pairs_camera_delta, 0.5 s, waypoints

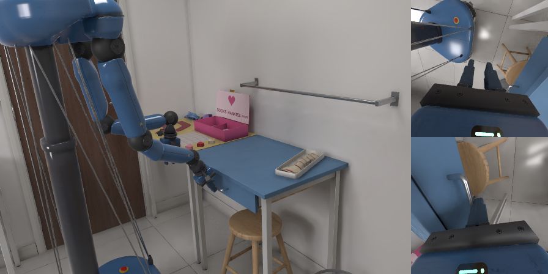R 40 259 1664, 47 73 49, -71 64 -29, 0. L -183 126 1710, -5 98 22, 85 -8 52, 26. Base. Camera 1431, -7 -96 -29

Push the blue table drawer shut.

R: position x=+2 y=+0 z=+1 rotation rx=+0.5 ry=+0.8 rz=-0.5 | L: position x=+3 y=+0 z=+1 rotation rx=-0.1 ry=+0.0 rz=+0.2 | base forward=+1 left=+0 turn_left=+0.0
